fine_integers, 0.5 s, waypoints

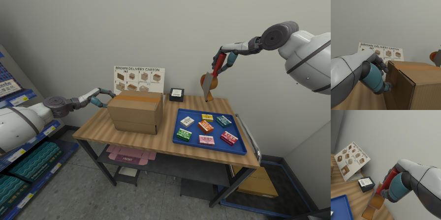R 841 -334 338, 32 19 -93, 85 37 37, 16, tips 22 40 153, 29 77 154, 6 76 155. L 817 289 152, 20 -77 -60, -89 11 -44, 37, tips 21 -30 154, 30 -87 155, 6 -87 154. Base. Camera 226 -5 534, 79 -4 -62, -6 -100 0
84075,-33397,33796,16033,24560,5065,1605,2178,3966,15256,2940,7663,15412,575,7557,15491,81664,28918,15179,14847,-20804,11849,3685,2115,-2955,15358,2987,-8683,15477,557,-8676,15449,0,0,0

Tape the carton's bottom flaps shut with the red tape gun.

89679,-40718,29796,19404,21163,1784,88,2386,6675,14302,2939,6257,14890,607,6426,14914,81695,28845,15141,14843,-20787,11841,3709,2127,-2933,15360,2984,-8686,15475,555,-8679,15444,12,5,-3
